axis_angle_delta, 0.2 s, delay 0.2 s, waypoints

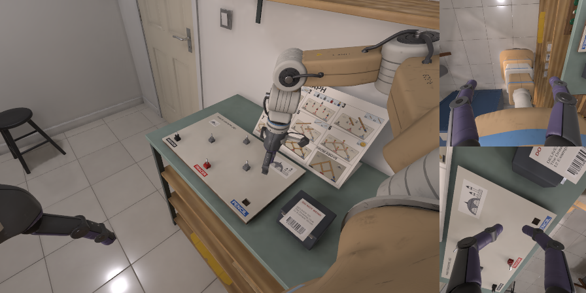R 335 -471 140, 1 -1 -100, -39 92 -1, 34, tips 0 -26 146, 0 25 146. L 282 48 350, -1 0 -100, 0 -100 0, 126, tips 0 75 146, 0 -74 147. Base. Head -40 42. Camera 81 -57 637, 57 -48 -67, -64 -77 0

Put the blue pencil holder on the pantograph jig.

right position: -2.8 0.6 -0.1; rotation: 0.02 0.03 -1.00 17.6; gripper: 3.4; thumb: 0.0 0.1 0.0; index: 0.0 0.0 0.0
left position: 0.0 0.0 0.0; rotation: -0.34 -0.93 -0.15 0.5
base: 0.0 0.0 0.0
head: 0.8 0.1
